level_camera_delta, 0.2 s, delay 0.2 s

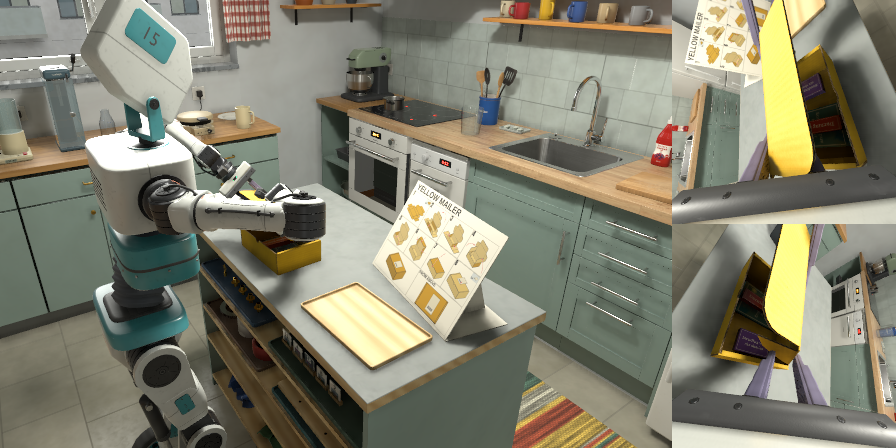R -113 674 1397, 13 68 72, 63 -62 47, 33. L -221 672 1542, 74 67 -8, -63 63 -45, 35. Base. Camera 808, 0 43 90, 100 0 0

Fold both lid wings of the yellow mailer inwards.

R499502500501500499499 L500504500501500500499 B500500500
